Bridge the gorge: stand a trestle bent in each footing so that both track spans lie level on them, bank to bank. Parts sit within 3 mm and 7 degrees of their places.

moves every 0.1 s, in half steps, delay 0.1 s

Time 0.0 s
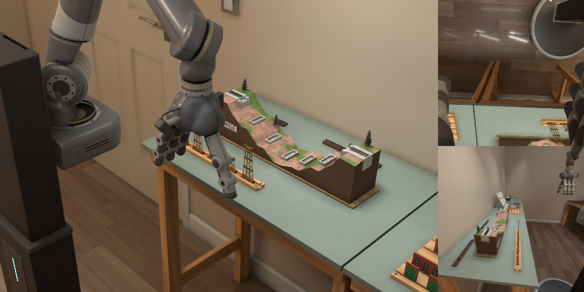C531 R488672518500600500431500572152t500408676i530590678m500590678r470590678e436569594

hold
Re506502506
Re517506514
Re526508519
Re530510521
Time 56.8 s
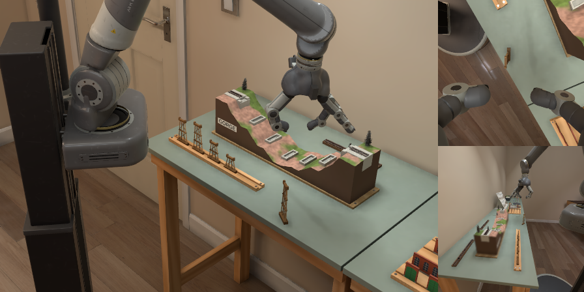C531 R547689589493600506598505521047t500463658i530624657m500534660r470625657e465572586

R499488506499500497500e486498481
R500486504498500495500e485496482
R502486505e485496485
R500486504499500497500e487498486
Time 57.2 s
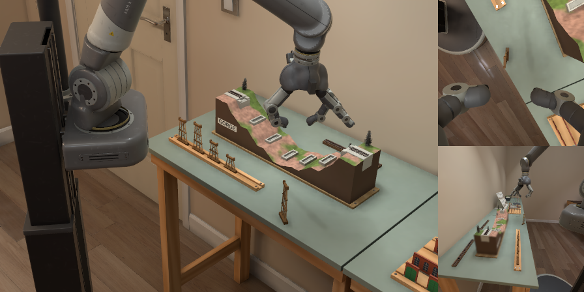C531 R547686590497600504598502522047t500463658i530624657m500534660r470625657e462571582

R501488503497500496500e487496486
R501488503498500495500e488496489
R500486504498498495500e487498491
R501486503e489498491
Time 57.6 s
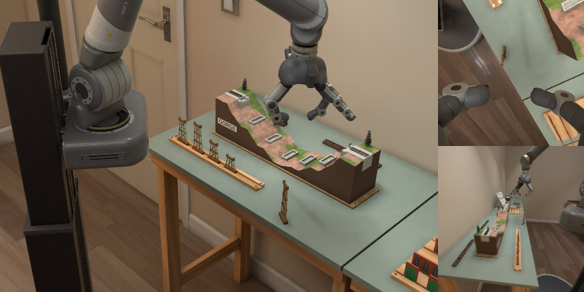C531 R547683591500600503598499522047t500463658i530624657m500534660r470625657e459570580

R501488503499500497500e492498493
R502490501499500497500e492498493
R502492501499500497500e492498493
R501492503499500497500e493498496
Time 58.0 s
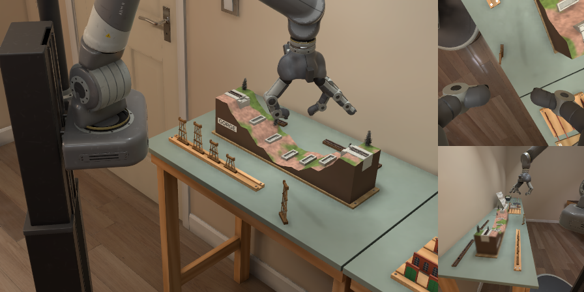C531 R548680591503600502597497522047t500463658i530624657m500534660r470625657e456570578

R501494503e495500497
R500496500498500499500e496500498
hold
hold
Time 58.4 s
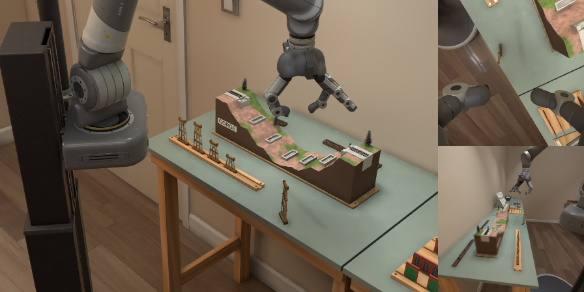C531 R548679591504600501597496522047t500463658i530624657m500534660r470625657e456569577

hold
Rt500508505i500489509m500493504r500490508
Rt500514504i500485512m500493503r500485512
Rt500514503i500484511m500493503r500485512
Rt500515501i500484510m500493503r500484511
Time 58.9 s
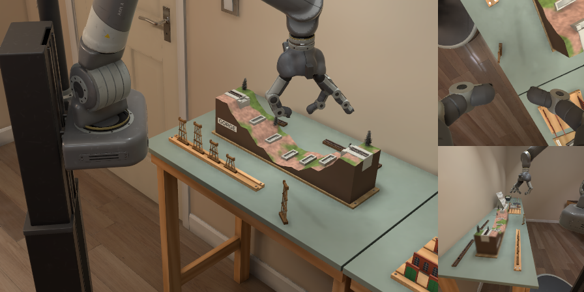C531 R548679591504600501597496522034t500471662i530614665m500529663r470615665e456569577

Rt500510501i500483509m500493503r500483510
Ri500483509m500493502r500483509
Rt500503501i500483508m500493502r500483508
Rt500501502i500482507m500493502r500482507
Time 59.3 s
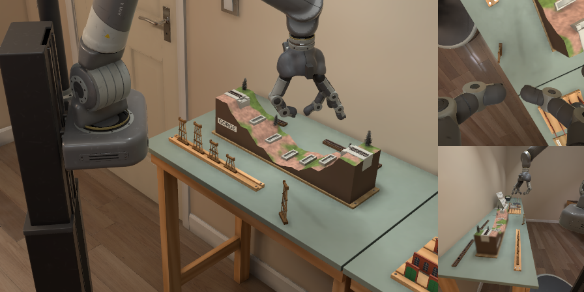C531 R548679591504600501597496522015t500482663i530592677m500520666r470593678e456569577

Rt500500502i500482506m500495502r500482506
Rt500499502i500482505m500498503r500482506
Rt500499502i500482504m500501503r500481504
Rt500499502i500481503m500502504r500481504
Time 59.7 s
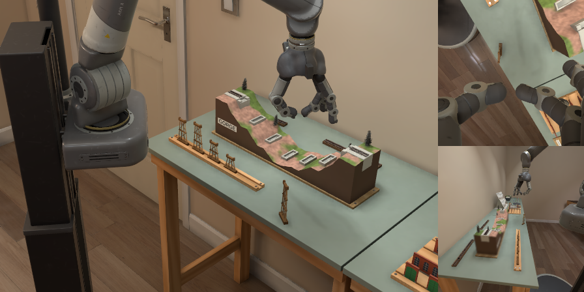C531 R548679591504600501597496522012t500482667i530571684m500517670r470572685e456569577

Rt500497503i500481502m500503503r500484502
R496498498t500491507i500481501m500504504r500487501
R494504494i500484500m500504504r500491500
R491546491t500493506i500488499m500504504r500492500
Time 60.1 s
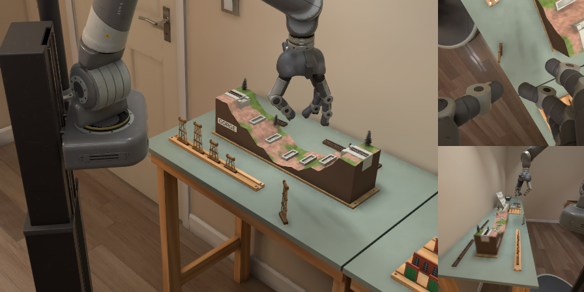C531 R547679591504600501597496522021t500476672i530551686m500520674r470555687e455569577

R487592486i500491499m500505503r500493499
R487614486i500493498m500504502r500494499
R486616488i500494498r500495499
R485614490i500494498r500494499e552532464
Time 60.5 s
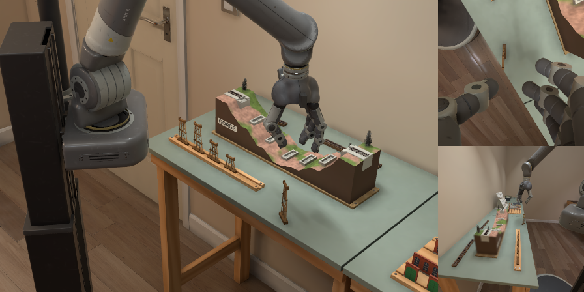C531 R545699588503600501597497522031t500471676i530539684m500526677r470547686e461572573

R487608491i500494498r500494498
R493592492i500495498r500495498
R495574497i500495497r500495498
R498552499i500495497r500495498
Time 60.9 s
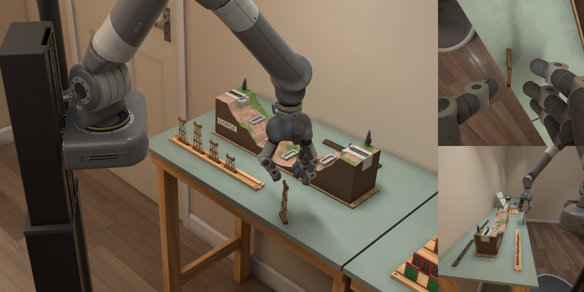C531 R542723586503600501597496522032t500471676i530532681m500526678r470539684e475582566

R498534499i500495497r500494498
R500518500r500494498
Rr500494498
Rr500495497
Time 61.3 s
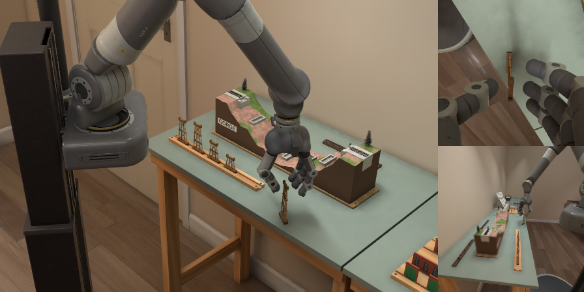C531 R542728586504600501597496522032t500471676i530527678m500526678r470532682e479584566

Rr500495497
Rr500496497
R500498500
hold
R501498498
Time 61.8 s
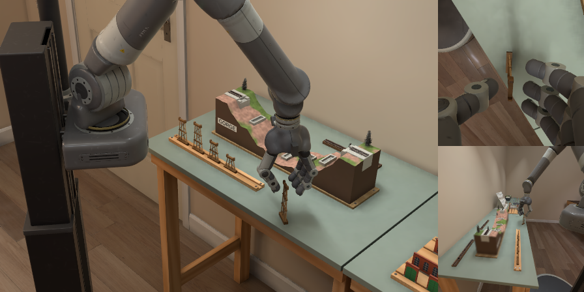C531 R542728586504600501597496522032t500471676i530527678m500526678r470526678e478584566

hold
R500500500
hold
Rt500511500m500492501
Rt500514500
Rm500491501
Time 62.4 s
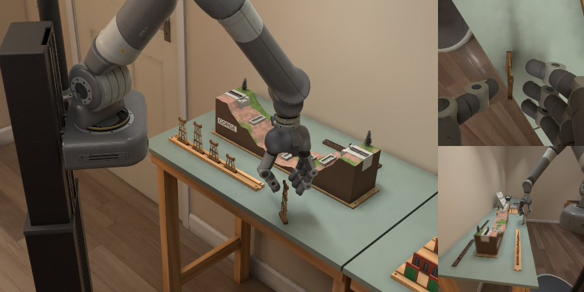C531 R542728586504600501597496522025t500475676i530527678m500523678r470526678e478584566

Rm500489499
Rm500489498
hold
hold
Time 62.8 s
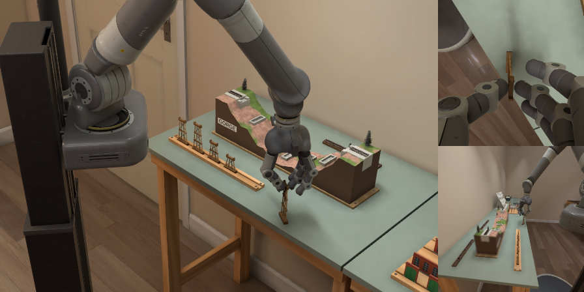C531 R542728586504600501597496522004t500485676i530527678m500512678r470526678e478584566

Rm500494498
Rt500503499m500491497
Rm500490496
Rt500504498m500489495
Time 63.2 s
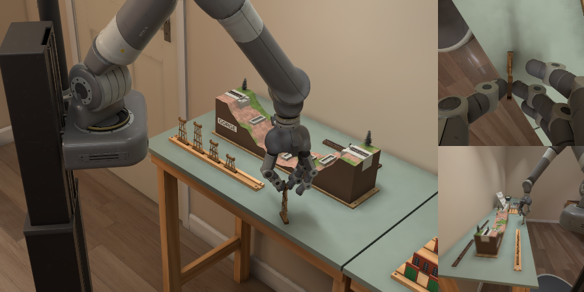C531 R542728586504600501597496522002t500484676i530527678m500509677r470526678e478584566

Rt500505498m500488495
Rt500507497m500488494
R500496500
R501482503
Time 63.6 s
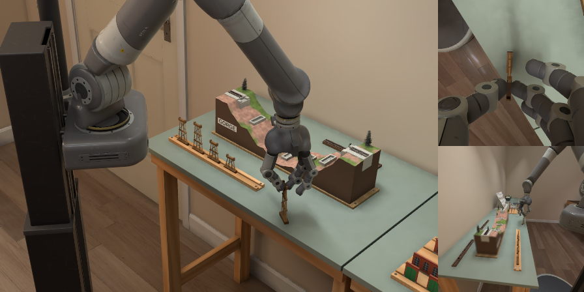C531 R542728586504600501597496522001t500484676i530527678m500508677r470526678e478584566

R502468513500502500500
R506464547500512500500
R513470585500524500500
R516476607500538500500e517496555
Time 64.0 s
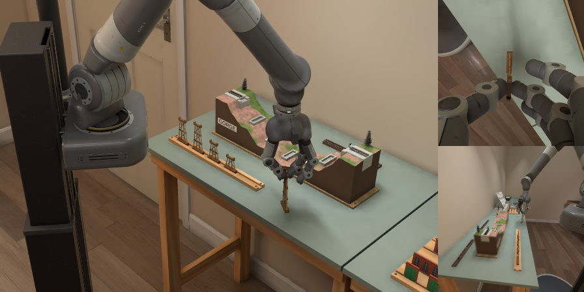C531 R544721596504600501599496513001t500484676i530527678m500508677r470526678e477580572

R518482613500550500500
R518484613500554500500
R517484614500554500500
R517484614500552500500
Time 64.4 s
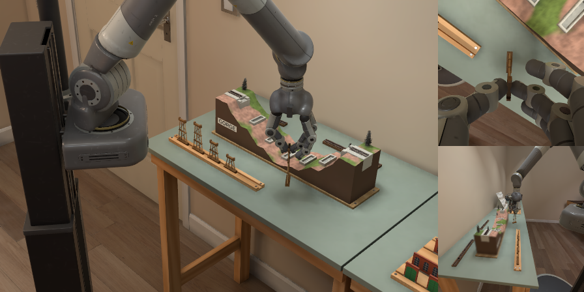C531 R548717622504600498596496473001t500484676i530527678m500508677r470526678e482581587

R517486614503552499500
R519490615503554499500e528520561
R519496611500552500500e530526562
R515508597500540500500e529530559
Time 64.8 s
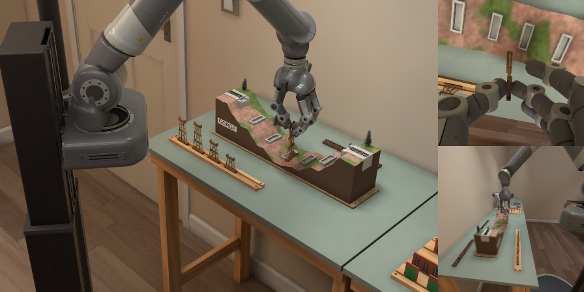C531 R552714647503600497578496437001t500484676i530527678m500508677r470526678e488585602

R512518582501526498500e526530548
R508524548501514498500
R505526521
R502516505
